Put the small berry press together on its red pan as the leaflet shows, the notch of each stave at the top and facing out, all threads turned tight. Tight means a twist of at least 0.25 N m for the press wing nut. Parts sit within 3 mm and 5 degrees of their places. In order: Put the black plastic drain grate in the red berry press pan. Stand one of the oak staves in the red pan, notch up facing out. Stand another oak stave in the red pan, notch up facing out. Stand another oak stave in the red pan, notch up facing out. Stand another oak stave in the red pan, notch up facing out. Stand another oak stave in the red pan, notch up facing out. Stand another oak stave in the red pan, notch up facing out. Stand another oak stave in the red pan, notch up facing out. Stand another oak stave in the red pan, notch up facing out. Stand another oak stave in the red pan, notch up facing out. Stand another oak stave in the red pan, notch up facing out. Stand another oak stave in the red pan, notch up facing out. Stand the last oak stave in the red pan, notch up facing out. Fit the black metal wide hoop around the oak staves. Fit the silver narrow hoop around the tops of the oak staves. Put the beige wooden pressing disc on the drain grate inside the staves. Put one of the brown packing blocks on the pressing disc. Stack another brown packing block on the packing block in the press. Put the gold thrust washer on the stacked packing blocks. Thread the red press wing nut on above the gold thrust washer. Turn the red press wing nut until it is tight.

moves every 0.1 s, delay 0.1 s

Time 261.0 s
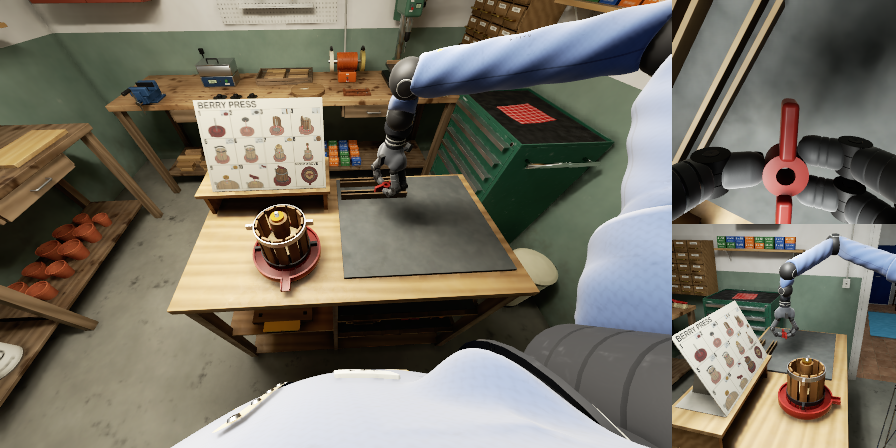C550 R539631403501600501552501415020t500477658i515519660m485519660e629511354 E490550

R445482468499486500500e467487516
R445481468499486500500e463487516
R445482468499486500500e462487515
R445482468499486501500e456473510
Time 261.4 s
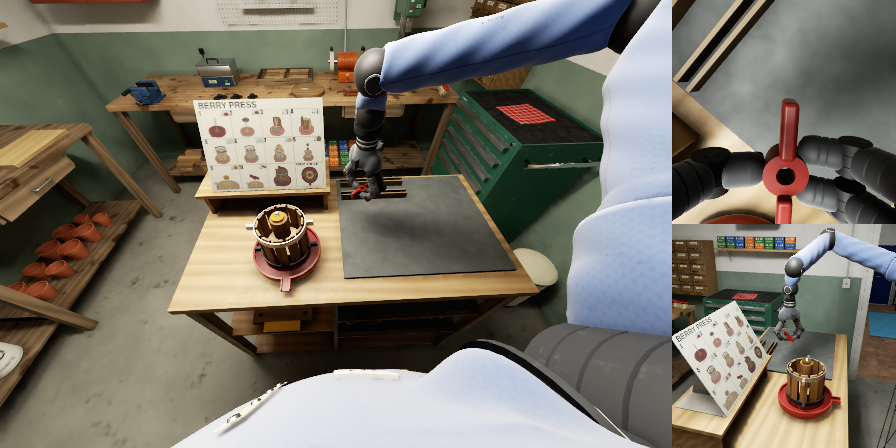C550 R513623389501600501571500430020t500477658i515519660m485519660e609503363 E490550

R445481469499486501500e452467507
R445480469499487501500e452475507
R445482468499488500500e454484508
R446482468500488500500e453487507
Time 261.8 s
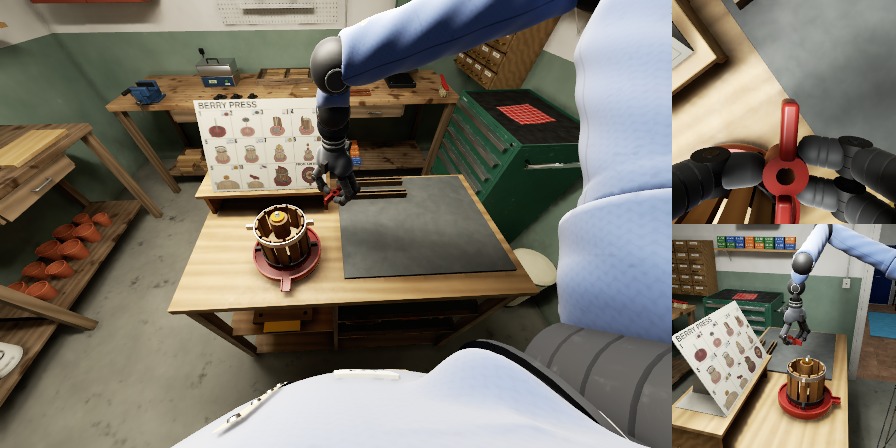C550 R490616376501600501584500445020t500477658i515519660m485519660e587490366 E490550

R446482469500489501500e453488505
R446482469499490501500e453488503
R447482469499491500500
R452485473500492500500
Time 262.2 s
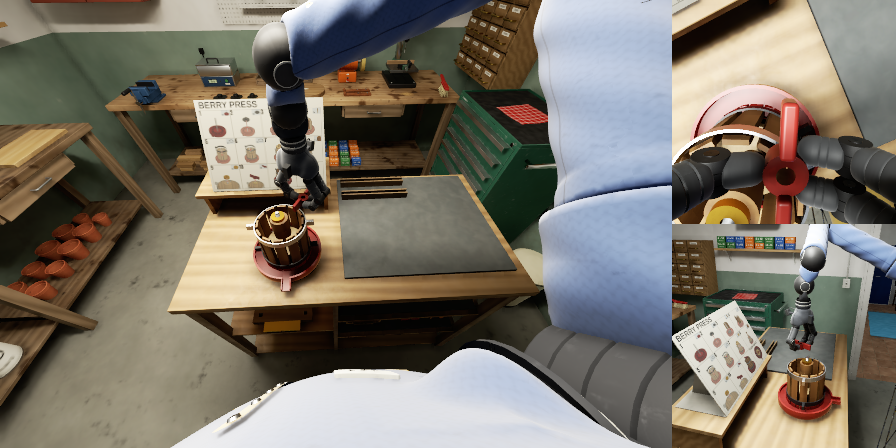C550 R470610364501600501591500458020t500477658i515519660m485519660e571485367 E490550

R465495480500495501500
R481503488
R493503495
R498500498
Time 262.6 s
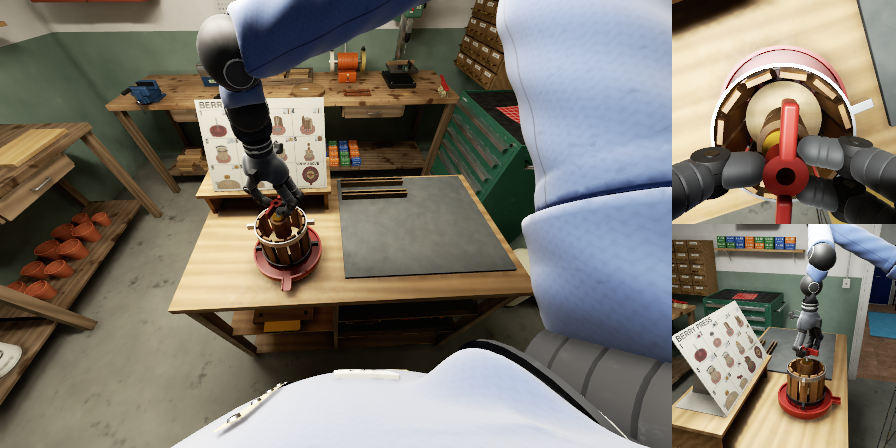C550 R456607356501600501594499465020t500477658i515519660m485519660e557484368 E490550

hold
hold
hold
hold
